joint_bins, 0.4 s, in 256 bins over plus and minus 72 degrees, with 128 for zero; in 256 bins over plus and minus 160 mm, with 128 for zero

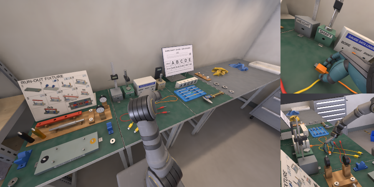R joints -17 33 -52 108 85 48 -67, 526 -125 15, 7 33 -94, 98 -20 1, 28, tips 13 19 104, 20 59 106, 5 60 106. Torso joints 431. Base. Camera 17 123 595, 71 -33 -63, -42 -91 0

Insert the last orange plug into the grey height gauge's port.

128 128 128 128 128 128 128 51 128 132 128 128 121 128 128 123 128 128 128 128 128
